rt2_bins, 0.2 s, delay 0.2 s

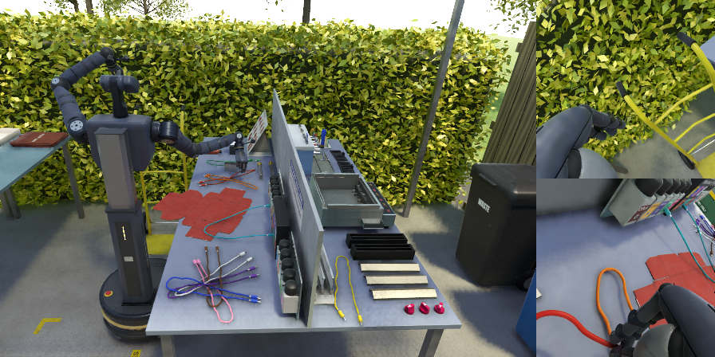R 362 -624 81, 5 7 -100, -95 -31 -7, 1, tips 15 35 126, 24 50 126, 6 52 127, -10 41 57, -22 41 52. L 530 143 589, 0 0 -100, -100 0 0, 96, tips 15 12 123, 21 -106 124, 4 -106 125, -13 -107 122, -28 -104 102. Base. Camera -1732 -628 1081, 89 -7 -45, -6 -100 4

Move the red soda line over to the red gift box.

0 126 135 156 127 127 126 254 128 128 128 128 128 128 128 128 128 128 128 128 128 128 128 128 128 128 128 128 128 0 128 128 128 128 128 128 128 128 128 128 128 128 128 128 128 128 128 128
